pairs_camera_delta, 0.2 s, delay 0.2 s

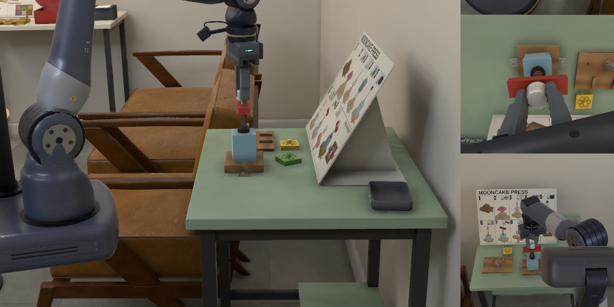R 28 -138 1588, 2 95 32, -26 -31 92, 26. Camera 566, -2 -94 -33

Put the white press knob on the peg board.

position x=+0 y=-30 z=-1 rotation rx=+0.6 ry=+18.0 rz=+6.2 grip=-5
